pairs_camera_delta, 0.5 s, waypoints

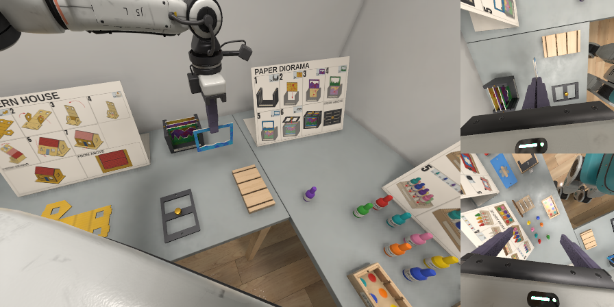R 454 59 122, 0 65 76, -95 -23 20, 128. L -49 -76 498, 1 66 75, 31 72 -63, 2. Base. Head 18 49. Camera 527, 0 -65 -76

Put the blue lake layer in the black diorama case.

R: position x=+0 y=+0 z=+0 rotation rx=+0.0 ry=+0.0 rz=+0.0 | L: position x=-131 y=-72 z=+80 rotation rx=+0.5 ry=+0.3 rz=+0.4 grip=-1
